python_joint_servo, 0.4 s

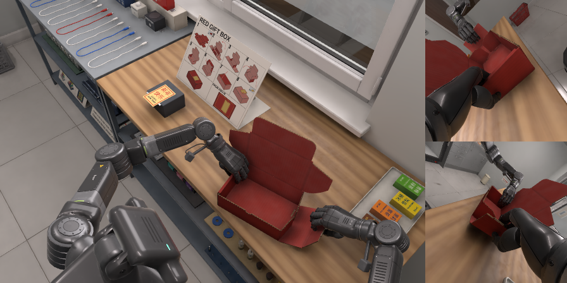R joints 65 45 -47 69 116 -83 -78, 542 -227 81, 6 32 -95, -4 95 32, 2, tips 17 46 117, 21 60 122, 5 67 123, -12 69 121, -27 71 109. L joints 71 33 -64 72 104 -68 -69, 567 108 35, 13 -13 -98, 7 99 -12, 3, tips 16 -43 121, 21 -62 125, 3 -61 124, -13 -60 120, -27 -60 108. Torso joints 231. Base. Camera -34 -258 1115, 50 38 -78, 60 -80 -1
right.servo_j([1.129, 0.779, -0.824, 1.206, 2.023, -1.448, -1.362])
right.gripper.move(0.002)
right.move_thumb(0.017, 0.046, 0.117)
right.move_index(0.021, 0.060, 0.122)
right.move_middle(0.005, 0.067, 0.123)
right.move_ring(-0.012, 0.069, 0.121)
right.move_little(-0.027, 0.071, 0.109)
left.servo_j([1.248, 0.578, -1.115, 1.254, 1.811, -1.189, -1.202])
left.gripper.move(0.003)
left.move_thumb(0.016, -0.043, 0.121)
left.move_index(0.021, -0.062, 0.125)
left.move_middle(0.003, -0.061, 0.124)
left.move_ring(-0.013, -0.060, 0.120)
left.move_little(-0.027, -0.060, 0.108)
torso.move(0.231)
base.move(0.000, 0.000, 0.000)

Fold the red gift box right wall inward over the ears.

right.servo_j([1.144, 0.778, -0.856, 1.230, 1.962, -1.441, -1.333])
right.gripper.move(0.000)
right.move_thumb(0.019, 0.060, 0.111)
right.move_index(0.021, 0.049, 0.119)
right.move_middle(0.005, 0.059, 0.122)
right.move_ring(-0.012, 0.064, 0.121)
right.move_little(-0.027, 0.066, 0.109)
left.servo_j([1.240, 0.573, -1.120, 1.247, 1.807, -1.183, -1.205])
left.gripper.move(0.000)
left.move_thumb(0.017, -0.065, 0.111)
left.move_index(0.020, -0.051, 0.122)
left.move_middle(0.004, -0.053, 0.121)
left.move_ring(-0.012, -0.058, 0.119)
left.move_little(-0.026, -0.058, 0.108)
